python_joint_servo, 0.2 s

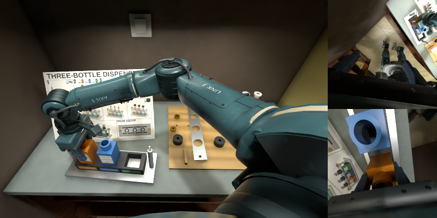R joints 84 10 -98 74 -94 80 15, 502 -5 93, 1 0 -100, -77 64 -1, 50. L joints -11 140 49 90 -36 110 -141, 331 253 542, 0 0 -100, 0 -100 0, 110. Torso joints 464. Base. Head -35 41. Camera 98 -48 550, 61 -43 -66, -58 -82 0
right.servo_j([1.468, 0.173, -1.708, 1.294, -1.635, 1.394, 0.262])
right.gripper.move(0.050)
left.servo_j([-0.185, 2.446, 0.857, 1.579, -0.629, 1.927, -2.466])
left.gripper.move(0.110)
torso.move(0.464)
base.move(0.000, 0.000, 0.000)
head.move(-0.614, 0.721)

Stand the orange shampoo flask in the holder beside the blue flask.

right.servo_j([1.458, 0.169, -1.713, 1.286, -1.641, 1.385, 0.257])
right.gripper.move(0.045)
left.servo_j([-0.186, 2.446, 0.857, 1.579, -0.630, 1.927, -2.467])
head.move(-0.611, 0.720)
